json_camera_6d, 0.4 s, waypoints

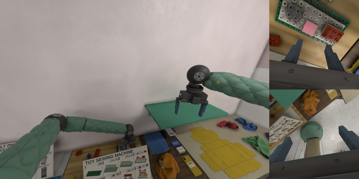R 290 127 485, 0 93 35, 99 6 -16, 110. L -50 532 834, 0 93 36, 90 -16 40, 52. Base. Camera 873, 0 -93 -36
{"right": {"position": [0.290, 0.127, 0.485], "rotation": [0.172, -0.350, 0.921, 0.985, 0.059, -0.161], "gripper": 0.110}, "left": {"position": [-0.050, 0.532, 0.834], "rotation": [-0.432, -0.325, 0.841, 0.902, -0.157, 0.403], "gripper": 0.052}, "base": [0.000, 0.000, 0.000]}

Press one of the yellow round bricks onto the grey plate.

{"right": {"position": [0.288, 0.127, 0.485], "rotation": [0.172, -0.350, 0.921, 0.985, 0.058, -0.161], "gripper": 0.110}, "left": {"position": [-0.073, 0.572, 0.804], "rotation": [-0.637, -0.273, 0.721, 0.771, -0.226, 0.595], "gripper": 0.031}, "base": [0.000, 0.000, 0.000]}
